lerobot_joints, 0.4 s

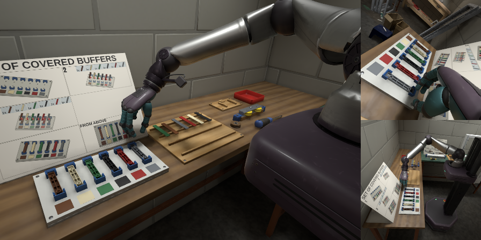R joints 31 81 65 88 -40 44 -69, 524 190 60, 0 3 -100, -13 99 3, 18, tips 15 30 124, 24 64 125, 6 64 125, -10 40 66, -22 39 59. Torso joints 749. Base. Camera -33 405 398, 74 -50 -45, -53 -85 6
{"j1.pos": 31.4, "j2.pos": 81.5, "j3.pos": 65.3, "j4.pos": 87.6, "j5.pos": -39.8, "j6.pos": 43.7, "j7.pos": -69.4, "grip.pos": 19, "thumb_x.pos": 15.1, "thumb_y.pos": 30.3, "thumb_z.pos": 124.1, "index_x.pos": 23.5, "index_y.pos": 63.6, "index_z.pos": 125.3, "middle_x.pos": 6.4, "middle_y.pos": 63.7, "middle_z.pos": 125.2, "ring_x.pos": -10.1, "ring_y.pos": 40.4, "ring_z.pos": 65.9, "little_x.pos": -21.7, "little_y.pos": 39.0, "little_z.pos": 59.2, "t1.pos": 748.9, "forward.pos": 0.0, "left.pos": 0.0, "turn_left.pos": 0.0}

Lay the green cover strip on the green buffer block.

{"j1.pos": 39.2, "j2.pos": 85.6, "j3.pos": 66.9, "j4.pos": 77.9, "j5.pos": -37.9, "j6.pos": 55.3, "j7.pos": -81.9, "grip.pos": 20, "thumb_x.pos": 15.0, "thumb_y.pos": 30.2, "thumb_z.pos": 124.1, "index_x.pos": 23.7, "index_y.pos": 63.9, "index_z.pos": 125.7, "middle_x.pos": 6.3, "middle_y.pos": 63.8, "middle_z.pos": 125.2, "ring_x.pos": -10.2, "ring_y.pos": 40.5, "ring_z.pos": 65.9, "little_x.pos": -21.2, "little_y.pos": 39.1, "little_z.pos": 58.9, "t1.pos": 749.1, "forward.pos": 0.1, "left.pos": 0.0, "turn_left.pos": 0.0}
